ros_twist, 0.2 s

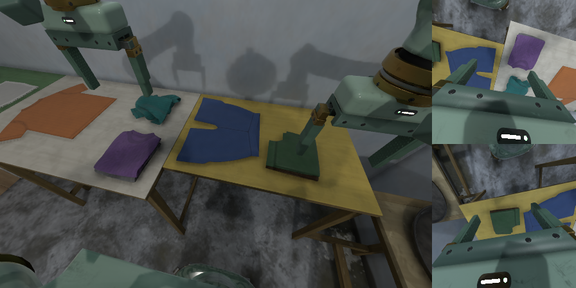R 381 -155 1051, 0 0 -100, 0 100 0, 110. L 419 264 1103, 0 0 -100, 0 100 0, 110. Base. Camera 185 16 1264, 62 14 -77, 21 -98 0

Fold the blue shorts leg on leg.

right_twist: {linear: {x: -0.003, y: 0.000, z: 0.000}, angular: {x: 0.00, y: 0.00, z: 0.00}}
right_gripper: {position: 0.110}
left_twist: {linear: {x: 0.000, y: 0.000, z: 0.000}, angular: {x: 0.00, y: 0.00, z: 0.00}}
left_gripper: {position: 0.110}
cmd_vel: {linear: {x: 0.064, y: 0.000}, angular: {z: 0.00}}
